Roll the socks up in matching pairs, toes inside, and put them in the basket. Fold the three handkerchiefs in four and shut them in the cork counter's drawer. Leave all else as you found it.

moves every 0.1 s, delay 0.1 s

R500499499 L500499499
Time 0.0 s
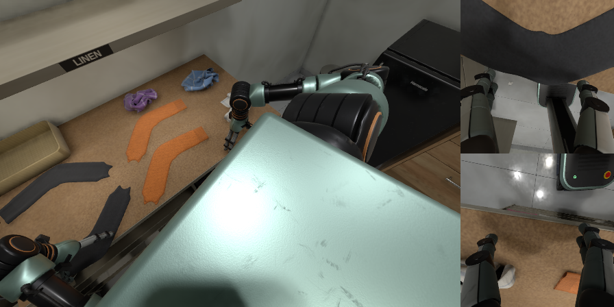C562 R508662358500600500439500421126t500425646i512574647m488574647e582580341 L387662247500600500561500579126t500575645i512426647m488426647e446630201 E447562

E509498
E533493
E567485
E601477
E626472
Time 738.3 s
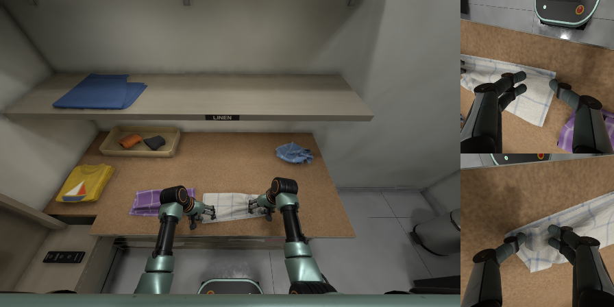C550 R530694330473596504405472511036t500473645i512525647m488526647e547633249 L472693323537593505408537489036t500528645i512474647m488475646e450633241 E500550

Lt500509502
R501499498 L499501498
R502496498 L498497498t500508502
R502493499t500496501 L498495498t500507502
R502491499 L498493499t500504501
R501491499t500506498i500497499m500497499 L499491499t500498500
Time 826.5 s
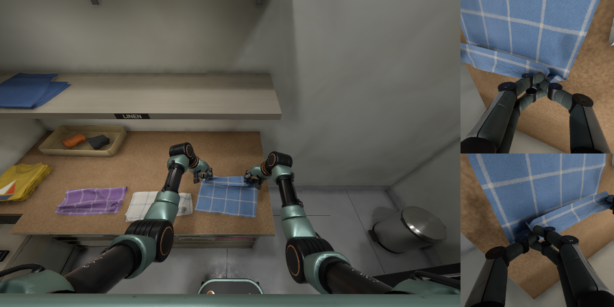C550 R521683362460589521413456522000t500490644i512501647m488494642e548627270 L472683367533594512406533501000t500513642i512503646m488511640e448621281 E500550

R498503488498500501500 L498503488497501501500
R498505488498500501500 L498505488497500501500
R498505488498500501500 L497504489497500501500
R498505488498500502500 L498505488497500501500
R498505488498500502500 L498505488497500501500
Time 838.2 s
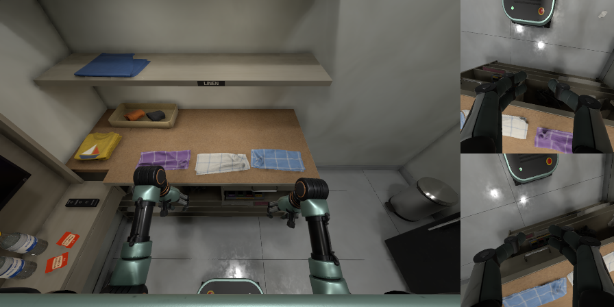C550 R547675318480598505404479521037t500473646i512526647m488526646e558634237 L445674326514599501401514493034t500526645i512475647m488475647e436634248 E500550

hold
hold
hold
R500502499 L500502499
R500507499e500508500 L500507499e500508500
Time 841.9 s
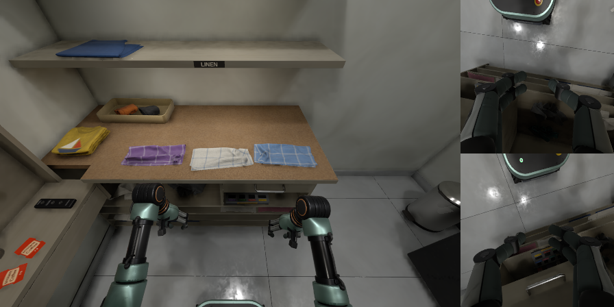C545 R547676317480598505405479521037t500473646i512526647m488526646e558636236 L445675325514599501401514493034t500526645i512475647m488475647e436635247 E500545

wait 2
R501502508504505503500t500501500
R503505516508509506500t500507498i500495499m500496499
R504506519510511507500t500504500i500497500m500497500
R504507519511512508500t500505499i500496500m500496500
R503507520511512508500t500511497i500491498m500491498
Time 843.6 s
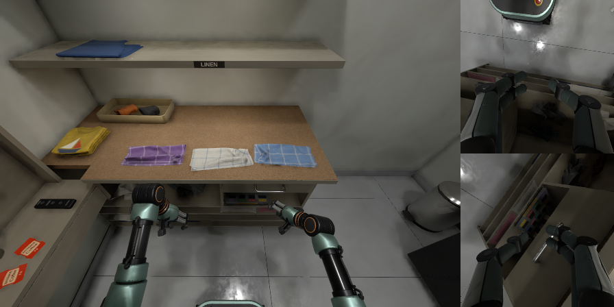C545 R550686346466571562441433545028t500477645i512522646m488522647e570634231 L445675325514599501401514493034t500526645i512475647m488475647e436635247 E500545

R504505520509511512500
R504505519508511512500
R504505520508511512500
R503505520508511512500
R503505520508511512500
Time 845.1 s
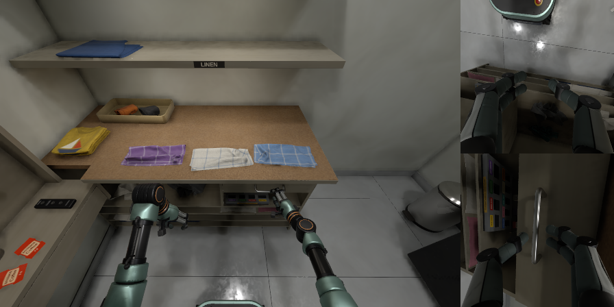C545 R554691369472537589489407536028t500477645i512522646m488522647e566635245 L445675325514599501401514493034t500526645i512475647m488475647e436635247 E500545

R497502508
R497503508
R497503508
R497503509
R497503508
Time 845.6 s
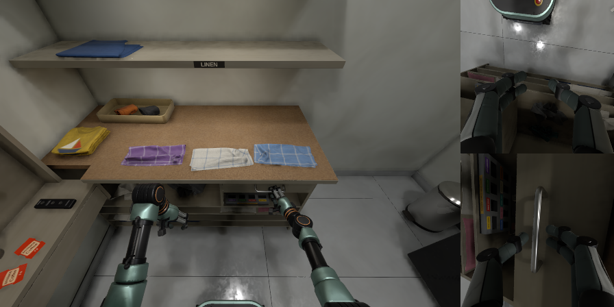C545 R552694374472537589489407536028t500477645i512522646m488522647e564634252 L445675325514599501401514493034t500526645i512475647m488475647e436635247 E500545

R497503508
R498503507
R498502507
R498501504
hold
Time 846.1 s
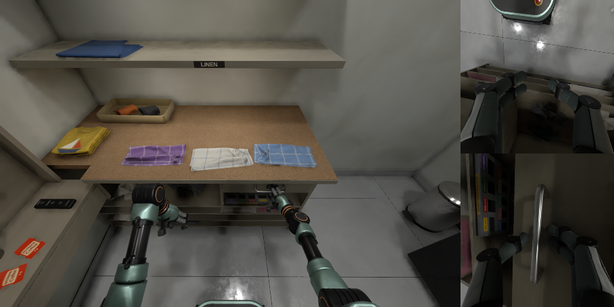C545 R551695378472537589489407536028t500477645i512522646m488522647e563633257 L445675325514599501401514493034t500526645i512475647m488475647e436635247 E500545

hold
R500499499
Rt500504500i500497500m500496500
Rt500505500i500496500m500495500
Rt500505500i500496500m500495500
Rt500505500i500496500m500495500
Rt500505500i500496500m500495500
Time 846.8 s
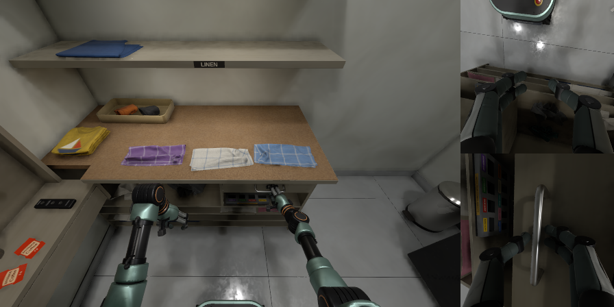C545 R551695378472538588489407536019t500482645i512518646m488517647e563633258 L445675325514599501401514493034t500526645i512475647m488475647e436635247 E500545

Rt500505500i500496500m500495500
Rt500505500i500496500m500495500
Rt500505500i500496500m500495500
Rt500505500i500496500m500494500
Rt500505500i500496500m500494500
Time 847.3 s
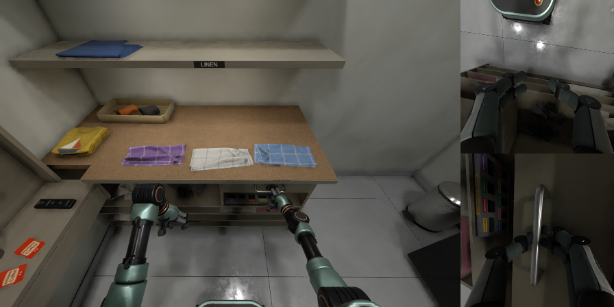C545 R551695378472537588489407536006t500489645i512513646m488511647e563633258 L445675325514599501401514493034t500526645i512475647m488475647e436635247 E500545

Rt500499500i500496501m500495500
Ri500495500
Rt500510495i500494497m500494497
Rt500521490i500489494m500488493
Rt500526485i500483490m500483490
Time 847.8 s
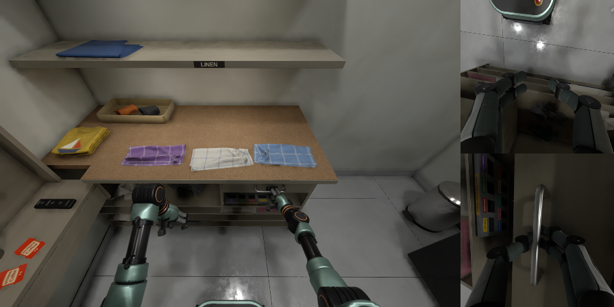C545 R551695378472537589489407536000t500490645i512508647m488504646e563633258 L445675325514599501401514493034t500526645i512475647m488475647e436635247 E500545

Rt500523487m500486492
Ri500482491
Ri500484492m500487493
hold
hold
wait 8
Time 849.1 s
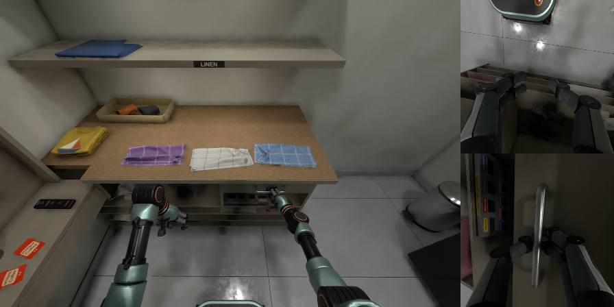C545 R551696377473538588489407536000t500495644i512506645m488500644e563633257 L445675325514599501401514493034t500526645i512475647m488475647e436635246 E500545

R500496495
R500496493
R500496491
R500496490
R500496490
R500496490
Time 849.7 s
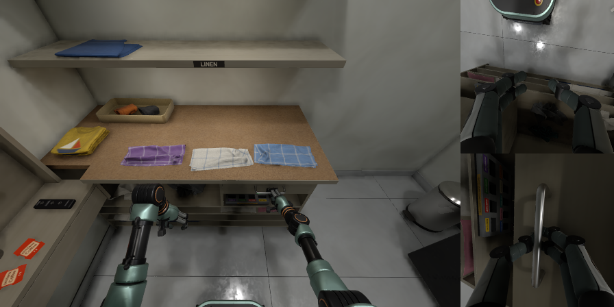C545 R551696375473538588489407536000t500495644i512506645m488500644e563633254 L445675325514599501401514493034t500526645i512475647m488475647e436635246 E500545

R500496491
R500495491
R500495489i500487493
R500496486t500521488m500487493
R500496483i500489494
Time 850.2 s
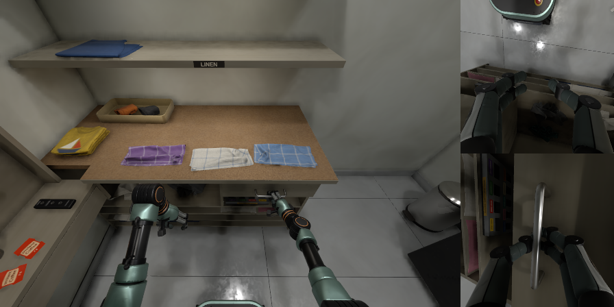C545 R550696371473538588489407536000t500496644i512503644m488500644e563634249 L445675325514599501401514493034t500526645i512475647m488475647e436635246 E500545

R500496482
R500495482i500488494
R500495483
R500496483t500521487
R500496483m500486493
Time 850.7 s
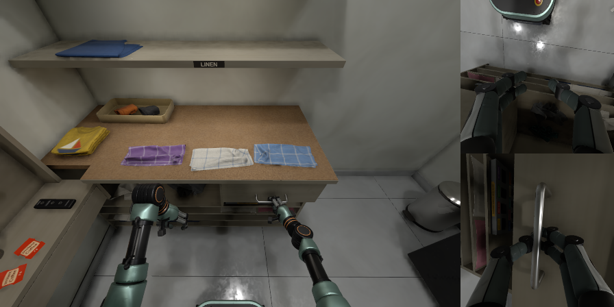C545 R550696362473538588489407536000t500496644i512503644m488500644e563635240 L445675325514599501401514493034t500526645i512475647m488475647e436635246 E500545

R500496482
R500496482
R500496483
R500496483
R500496483
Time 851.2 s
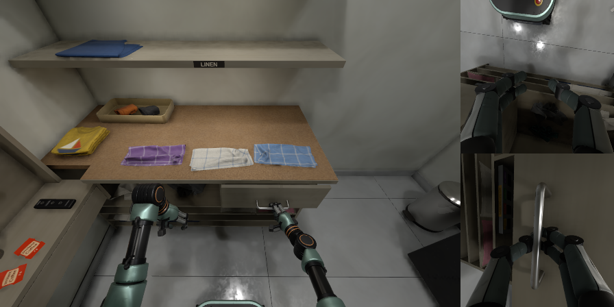C545 R550696355473538588489407536000t500496644i512503644m488499644e564635233 L445675325514599501401514493034t500526645i512475647m488475647e436635247 E500545

R500496482
R500496482
R500496482t500522487
R500496482
R500496483
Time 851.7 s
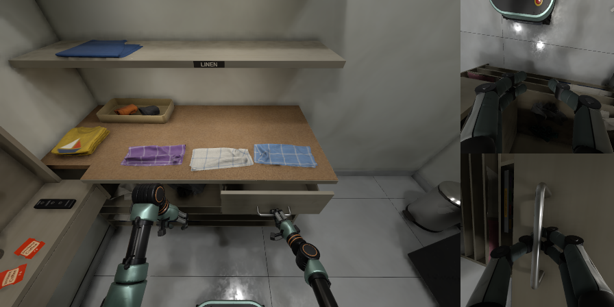C545 R550696347473538588489407536000t500496644i512503644m488499644e564635226 L445675325514599501401514493034t500526645i512475647m488475647e436635247 E500545

R500496482i500488494m500486492
R500496482
R500496482
R500496483
R500496482
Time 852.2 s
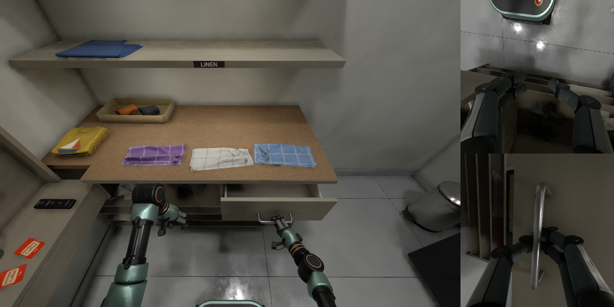C545 R550696338473538588489407536000t500496644i512503644m488499644e564633217 L445675325514599501401514493034t500526645i512475647m488475647e436635247 E500545

R500496483t500522486
R500496488
hold
Ri500489495
hold
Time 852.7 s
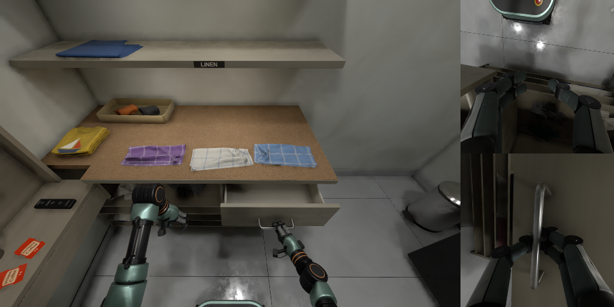C545 R550696333473538589489407536000t500496644i512503644m488499644e565632213 L445675325514599501401514493034t500526645i512475647m488475647e436635247 E500545

Rt500523486i500487493
R500497495
R500497491
R500497488
R500497486
R500497486
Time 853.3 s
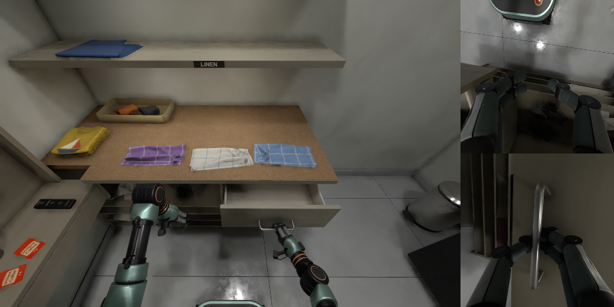C545 R550696330473537589489407536000t500496644i512502644m488499644e565631211 L445675325514599501401514493034t500526645i512475647m488475647e436635247 E500545

R500498487
R500498487
R500498487
R500498486
R500498487
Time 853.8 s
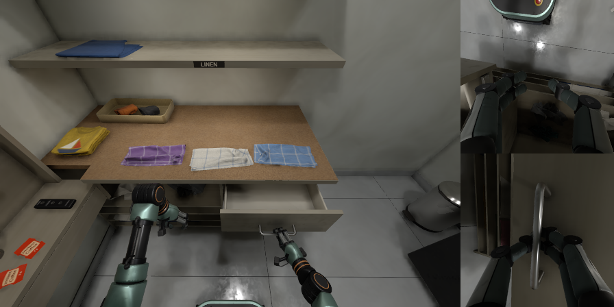C545 R550696325473537589489407536000t500496644i512502644m488499644e565630207 L445675325514599501401514493034t500526645i512475647m488475647e436635247 E500545

R500498487
R500498487
R500498486
R501498486
R500499487
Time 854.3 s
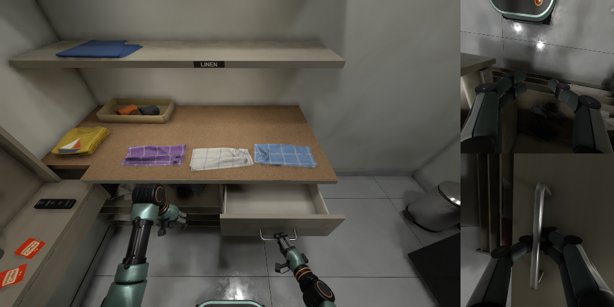C545 R550696320473537589489407536000t500496644i512502644m488499644e565628204 L445675325514599501401514493034t500526645i512475647m488475647e436635247 E500545

R500499488
R500498491t500522486
R501498494
hold
hold
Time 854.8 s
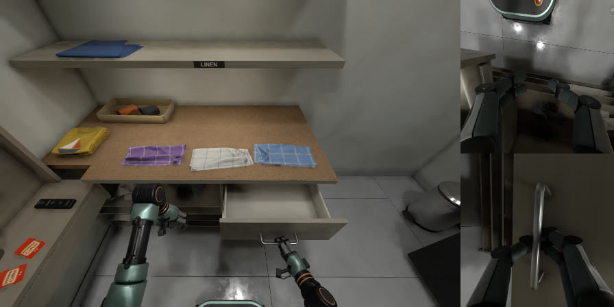C545 R550696317472537589489407535000t500496644i512502644m488499644e565627201 L445675325514599501401514493034t500526645i512475647m488475647e436635247 E500545

R500498493
R500498488
R500499485
R500498485
R500498486t500522487
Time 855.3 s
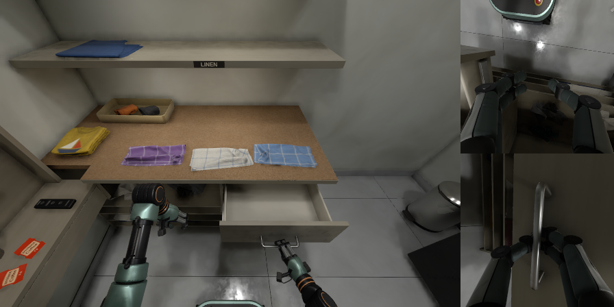C545 R550696313473537589489407535000t500496644i512502644m488499644e565626199 L445675325514599501401514493034t500526645i512475647m488475647e436635247 E500545

R500499486
R500498487
R500498487
R500498490
hold
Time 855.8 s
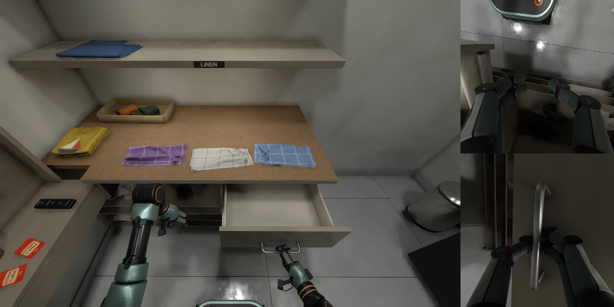C545 R550696308472537589489407536000t500496644i512502644m488499644e565623195 L445675325514599501401514493034t500526645i512475647m488475647e436635247 E500545

hold
hold
R500498494
R500498490
R500498487
R500498487
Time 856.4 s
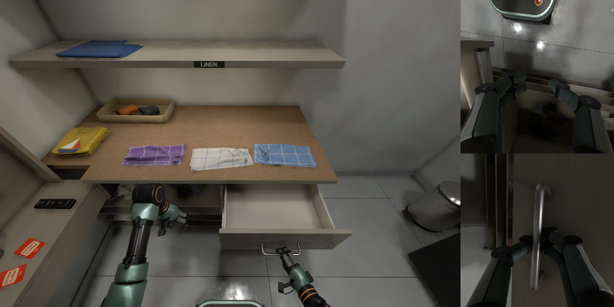C545 R550696306472537589489407536000t500496644i512502644m488499644e565623194 L445675325514599501401514493034t500526645i512475647m488475647e436635247 E500545

R500498488
R500498488
R500499488
R500499488
hold
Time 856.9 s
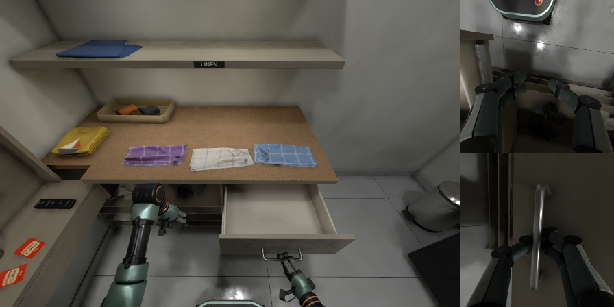C545 R550696301472537589489407535000t500497644i512502644m488499644e565621191 L445675325514599501401514493034t500526645i512475647m488475647e436635247 E500545

hold
R500498497
hold
Rt500517490i500490495m500489494
Rt500506497i500497498m500496498
Rt500499500i500501500m500501500
Rt500498500i500502500m500502500
Rt500497500i500504500m500506500
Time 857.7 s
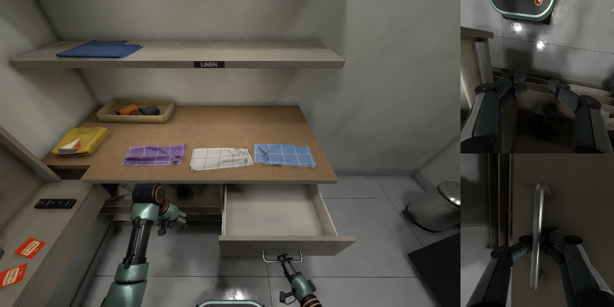C545 R550696301472537589489407535000t500495645i512503645m488500645e565620191 L445675325514599501401514493034t500526645i512475647m488475647e436635247 E500545

Rt500488500i500515501m500514501
Rt500484500i500520501m500518501
R501500499t500486500i500517501m500517501
Ri500508501m500511501
hold
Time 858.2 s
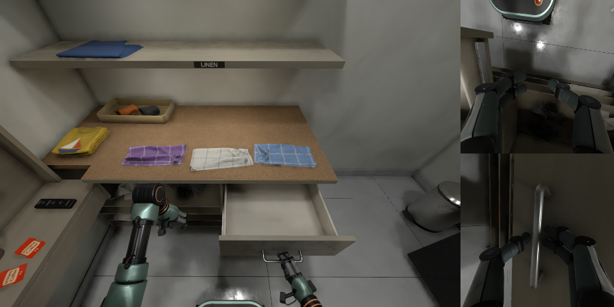C545 R550696300472537589489407536026t500478645i512523646m488519646e566620190 L445675326514599501401514493034t500526645i512475647m488475647e436635248 E500545

hold
hold
R500499500
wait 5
R501497495t500495500i500505500m500506500 L500498499t500506500i500494500m500494500
R503495491 L500496499
R504495489i500504500 L500495499
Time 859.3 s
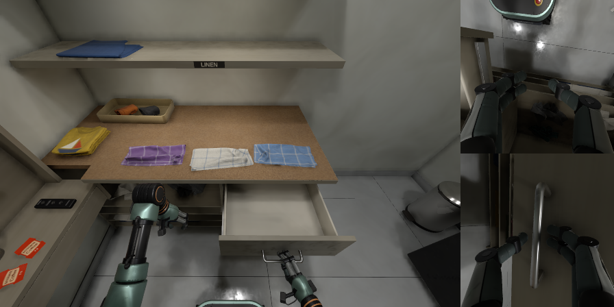C545 R551696299472538588489407536034t500474645i512525647m488525646e566619189 L445675325514599501401514493039t500529645i512473647m488473647e436635247 E500545

R504495489 L500495500
R503495489 L500495500
R503495490 L500495500
R503495489 L500495499
R504495489 L500496499
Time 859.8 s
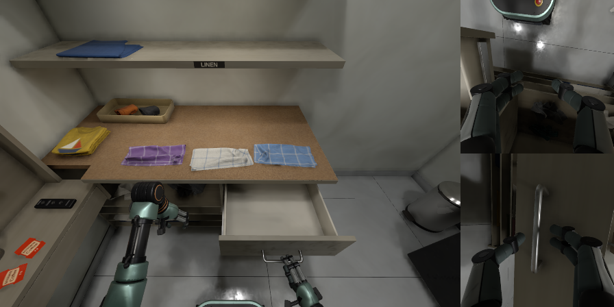C545 R552694294472538588489407536040t500471645i512528647m488528646e568616186 L445673326514599501401514493046t500532645i512469647m488469647e436635248 E500545

R504495489 L500496499
R503493490500499499500 L501495499500499499500
R502485493497497497500 L503491498500497493500
R502477496495494494500 L505487497499494488500
R502476499495494493500 L504487496499494487500
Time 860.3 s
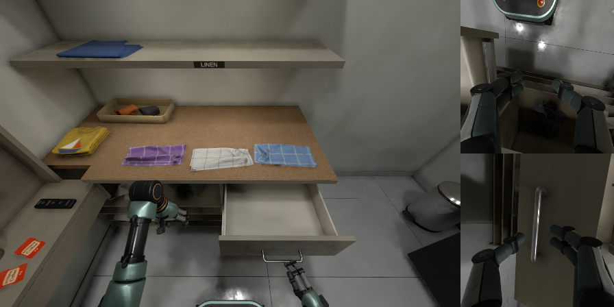C545 R554690289471540587486408537040t500471645i512528647m488528646e572611181 L446670325518598501402518491046t500532645i512469647m488469647e434635248 E500545

R502479500495494494500 L504488497499495489500
R502481500496495495500 L504490497499495490500
R502483500496496495500 L504490498499495490500
R501485500497497495500 L503492498499496491500
R501485500497497496500 L503493498500497492500
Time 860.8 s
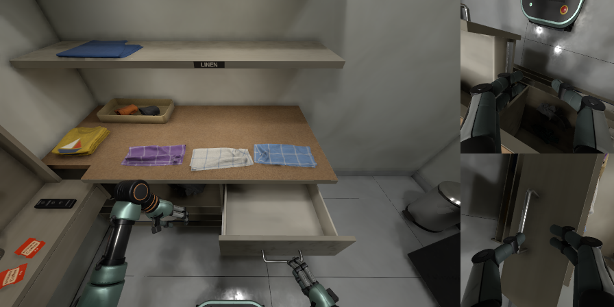C545 R555679289468550580473414543040t500471645i512528647m488528646e582603178 L449664324537593502409536481046t500532645i512469647m488469647e422633247 E500545

R501486499497496496500 L503493497500497492500
R500486502497495496500 L503492498498495493500
R499486506496493494500 L503492498495491492500
R499486510496492492500 L503493498493489491500
R499486512496491491500 L502494498492488491500
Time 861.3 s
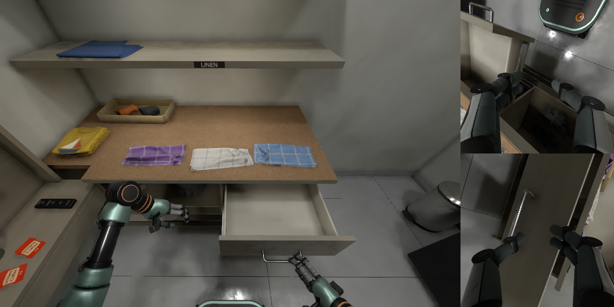C545 R555672290465558574461419545040t500471645i512528647m488528646e593599180 L451660323549587503417548471046t500532645i512469647m488469647e414631246 E500545

R498484512496490490500 L502494498491487491500
R497484512496489490500 L503494497491486490500
R497484512496489490500 L503493497491486491500
R497484512495489490500 L503493497491486491500
R497484512495489490500 L503493498491487490500
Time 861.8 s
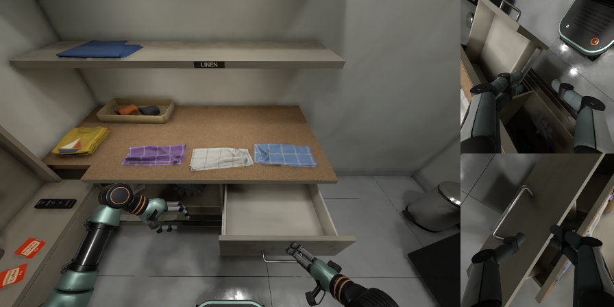C545 R554664297464570561438433541040t500471645i512528647m488528646e606601192 L453656322563578504438553442046t500532645i512469647m488469647e405628242 E500545

R497484512496489490500 L503493497491487490500
R497484512496489490500 L503493497491487490500
R497484512496489490500 L503493497491486490500
R497485514496490490500 L503494497491486490500
R496490520496492491500 L504495497490489490500
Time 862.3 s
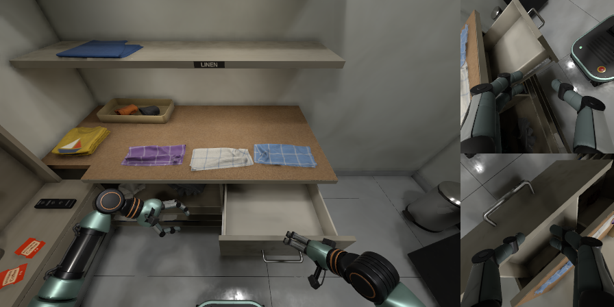C545 R553657302467580550421447532040t500471645i512528647m488528646e606608202 L455653321574567508461551423046t500532645i512469647m488469647e400626239 E500545

R496494527497493491500 L503496497489490490500
R495496530497493491500 L503497498488491489500
R495496531498493490500 L503498497487491489500
R495496531498493490500 L504498497487491489500
R496496530498494490500 L504497497488491489500
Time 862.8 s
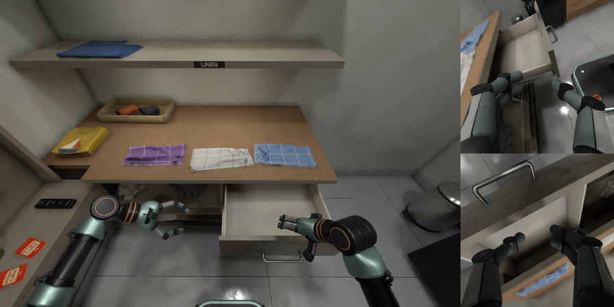C545 R550653318475588541409464522040t500471645i512528647m488528646e574633224 L457651319584553510488536407046t500532645i512469647m488469647e397624235 E500545

R496496529498494491500 L504497497488490490500
R496496529498494491500 L504497496488491490500
R496495529498494490500 L504497496488491489500
R496495530498493490500 L504497497488491489500
R496496530498493490500 L503497497488490489500
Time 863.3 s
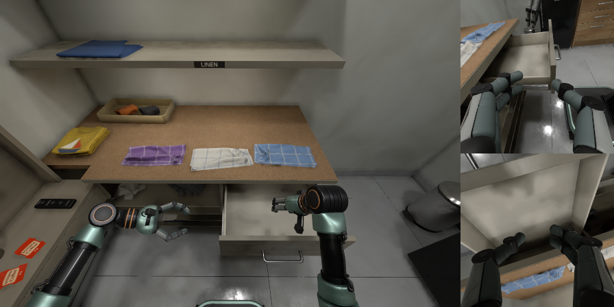C545 R549652332485592535403479513040t500471645i512528647m488528646e556636241 L459650318590540514507517402046t500532645i512469647m488469647e397623231 E500545

R497496527498494491500 L504497497489491490500
R498497516 L503498497493495494500
R500498505500499498500
hold
R501499499
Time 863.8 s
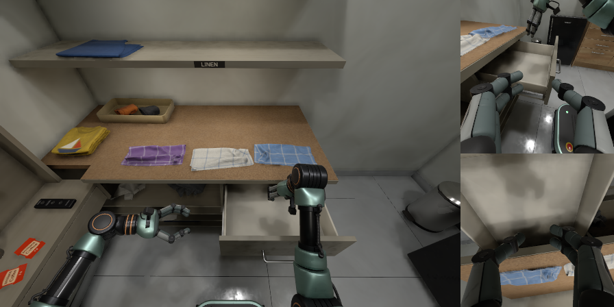C545 R547651343493595531401491505040t500471645i512528647m488528646e547633254 L460649317593531519520500402046t500532645i512469647m488469647e397623228 E500545

hold
hold
R501500499 L501499500
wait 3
R501497500 L501496499
R501490500e501491501 L501489499e500491500
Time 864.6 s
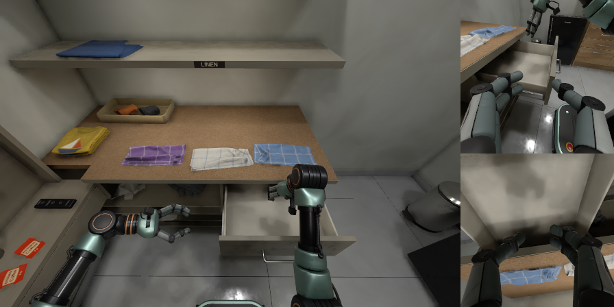C545 R548651343493595531401491505040t500471645i512528647m488528646e547633255 L460648318593531519520500402046t500532645i512469647m488469647e397623228 E500545

R501481499e500482501 L501481499e500482500
R500474499e500477501 L500475499e499477500
R500473499e499478502 L500473499e498477500
R500475499e500478502 L500475499e499477500
R501481499e501479499 L501481499e502480500
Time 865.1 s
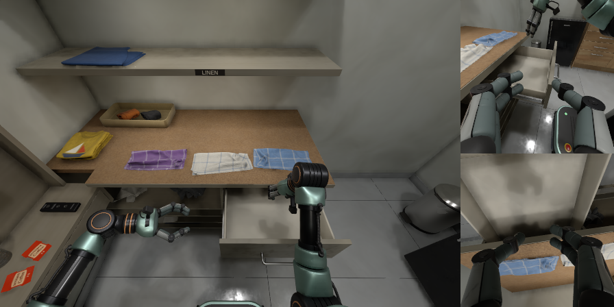C545 R547649343493595532401491505040t500471645i512528647m488528646e547634255 L460647318593531519520500402046t500532645i512469647m488469647e396624228 E500545

R501488499e501482497 L501488499e505484500
hold
hold
hold
hold
